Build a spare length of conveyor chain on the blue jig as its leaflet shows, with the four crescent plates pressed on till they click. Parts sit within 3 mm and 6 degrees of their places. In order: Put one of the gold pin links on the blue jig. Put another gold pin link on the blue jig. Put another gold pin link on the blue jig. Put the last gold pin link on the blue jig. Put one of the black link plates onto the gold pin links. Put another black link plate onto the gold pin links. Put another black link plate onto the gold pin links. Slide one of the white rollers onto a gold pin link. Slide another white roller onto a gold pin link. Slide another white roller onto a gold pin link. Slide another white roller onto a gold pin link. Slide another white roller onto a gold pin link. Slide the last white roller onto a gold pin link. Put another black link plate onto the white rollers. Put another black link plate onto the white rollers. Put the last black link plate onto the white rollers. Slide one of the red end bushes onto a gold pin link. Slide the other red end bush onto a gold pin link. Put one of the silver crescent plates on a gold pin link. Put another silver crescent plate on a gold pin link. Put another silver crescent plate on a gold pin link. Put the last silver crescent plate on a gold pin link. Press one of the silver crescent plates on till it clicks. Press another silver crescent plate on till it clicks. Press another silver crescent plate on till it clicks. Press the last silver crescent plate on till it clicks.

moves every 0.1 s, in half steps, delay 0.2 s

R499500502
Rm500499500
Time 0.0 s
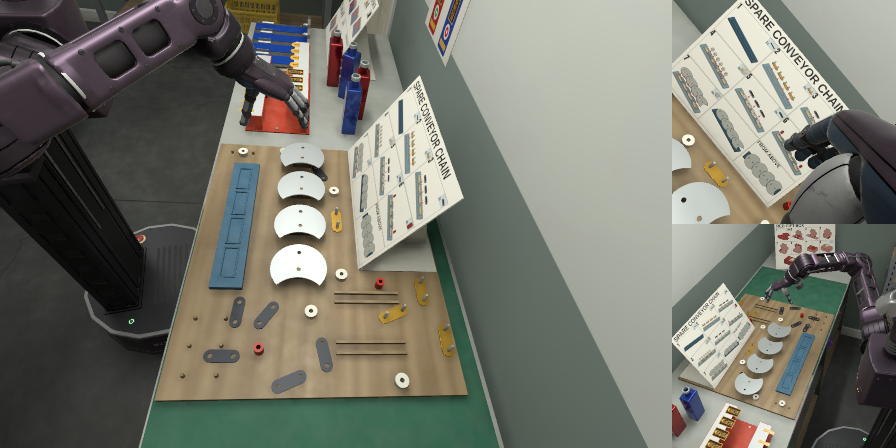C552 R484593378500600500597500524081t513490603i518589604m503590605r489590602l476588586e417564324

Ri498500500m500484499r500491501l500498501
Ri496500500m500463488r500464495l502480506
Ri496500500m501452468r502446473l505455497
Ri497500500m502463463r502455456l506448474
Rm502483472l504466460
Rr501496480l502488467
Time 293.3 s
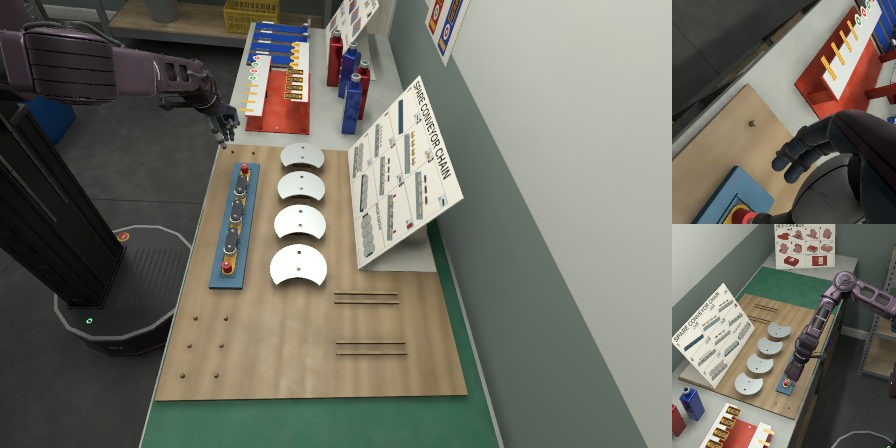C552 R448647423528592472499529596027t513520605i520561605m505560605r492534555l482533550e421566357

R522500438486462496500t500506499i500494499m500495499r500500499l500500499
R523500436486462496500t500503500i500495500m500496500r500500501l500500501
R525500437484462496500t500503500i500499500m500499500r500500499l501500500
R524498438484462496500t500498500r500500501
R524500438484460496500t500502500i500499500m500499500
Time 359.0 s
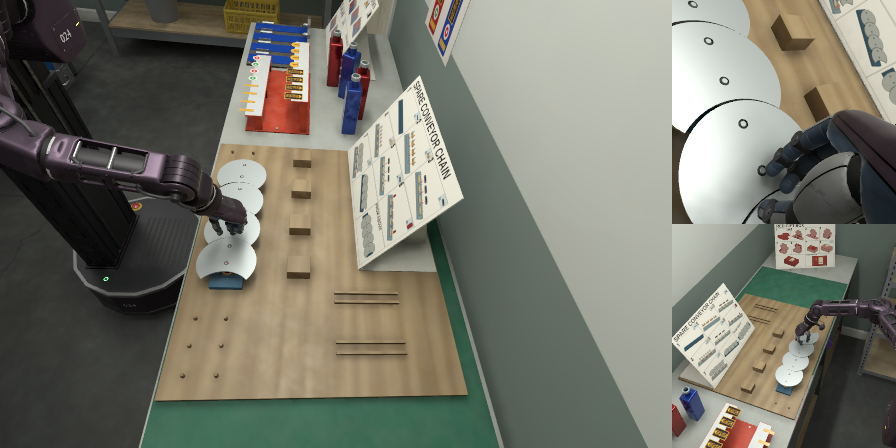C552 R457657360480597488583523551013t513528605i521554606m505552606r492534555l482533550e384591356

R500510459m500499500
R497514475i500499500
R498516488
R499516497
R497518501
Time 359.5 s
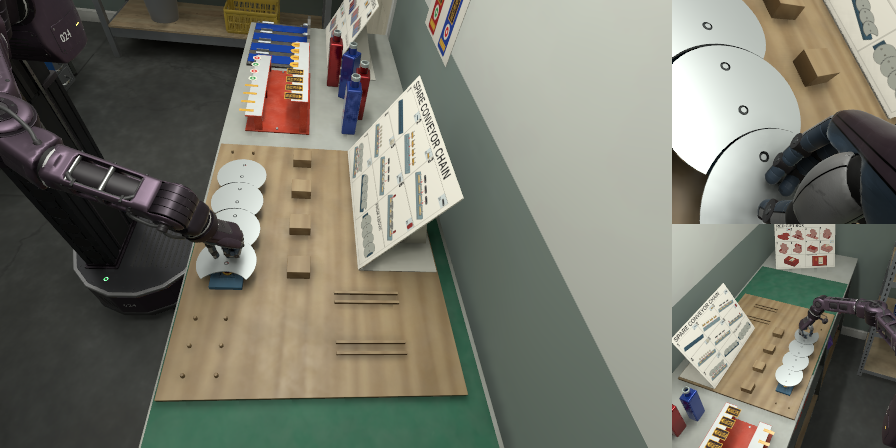C552 R458660350481598489583522551009t513528605i520549605m505550605r492534555l482533550e387594358

R496522498
R494526498i501504502m500502501
R494526498i501506502m501504502
R493526495i501508503
Ri501509503m501506502
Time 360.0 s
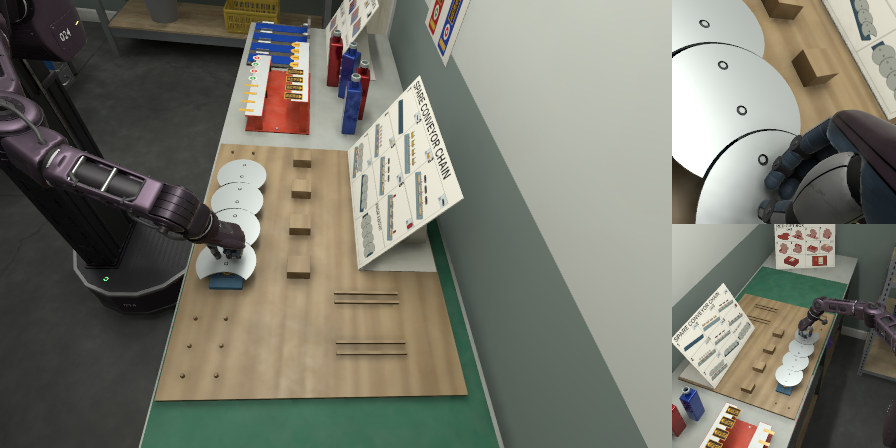C552 R458661351482598489583521551006t513528605i519545603m505547604r492534555l482533550e388595359

Ri501510504m501507503
Ri502511504m501507503
R493522495t500494500i502518503m501514503
R493516495t500482500i502533501m500528501
R495508496t500471500i503549497m501542499
R498492499t500467499i500559489m500554494
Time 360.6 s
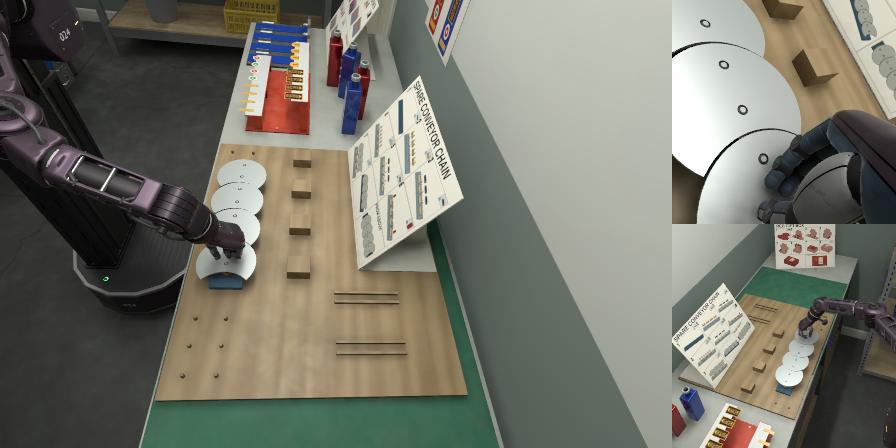C552 R457660350482598489584522551025t513518605i520554604m506558604r492534555l482533550e387595359

R503482503i499555484m499549490
R499468502498500499500i497527487m498534489
R486450496500500496500i499492505m498512495
R461440486500500489500i501484511m500486508
R441438475501500483500i501482510m501478510
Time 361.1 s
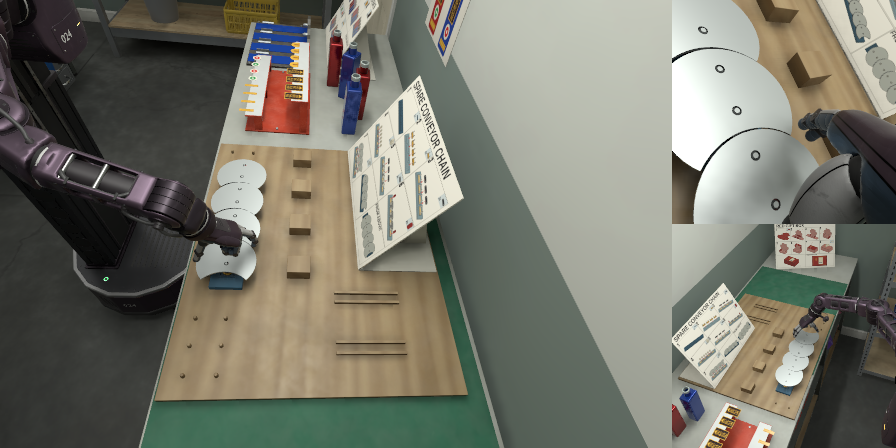C552 R457654349483598488584521551081t513490603i519608593m504613594r492534555l482533550e383591355

R428440465501500477500i501489505m501480508
R421440460502500475500
R420440458501500472500m500496501
R423444461500500474500
R433454468502500479500
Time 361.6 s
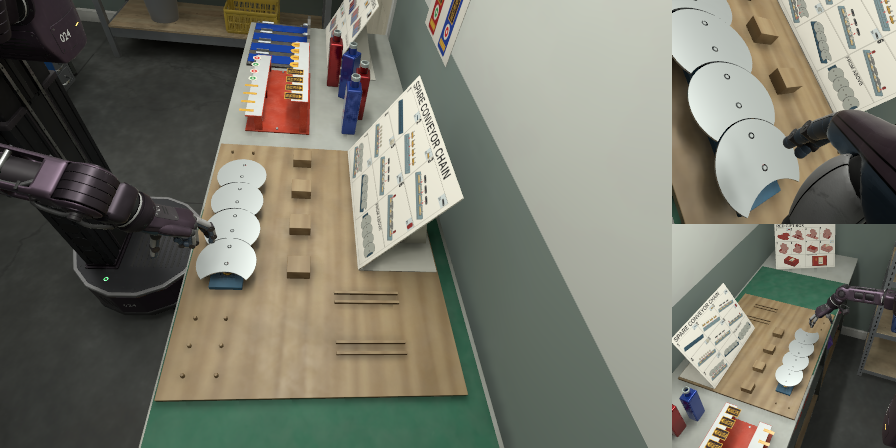C552 R438637339505599488586501551081t513490603i520590604m505590605r492534555l482533550e356581346

R449466476503500484500
R473482486e466496499
hold
R502500501500500500500
hold
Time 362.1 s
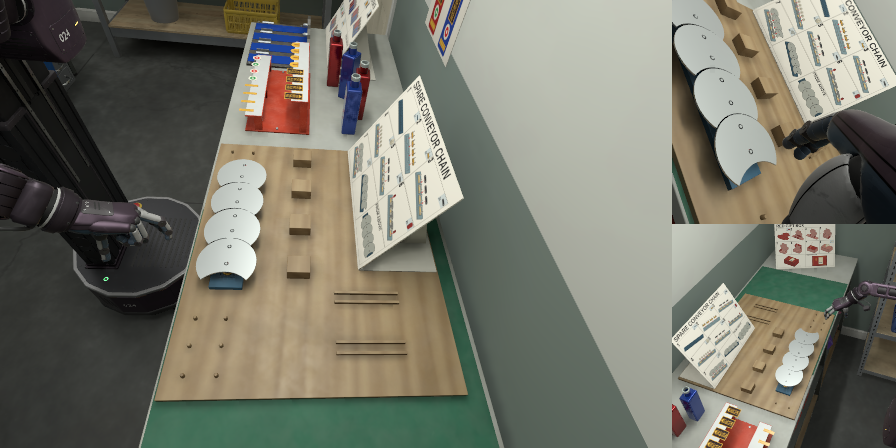C552 R429631334515598489586492551081t513490603i520589604m505590605r492534555l482533550e342576345

hold
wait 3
R503500503
hold
hold
hold
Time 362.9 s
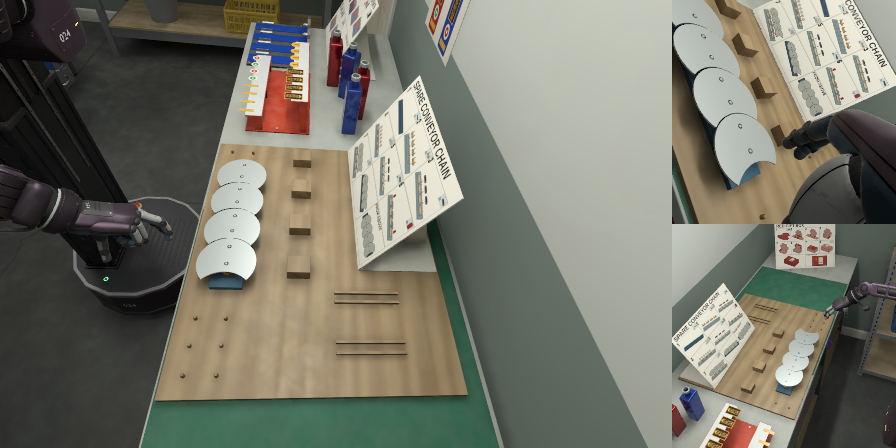C552 R429631334515598489586493551081t513490603i520589604m505590605r492534555l482533550e342576345

hold
hold
hold
hold
hold
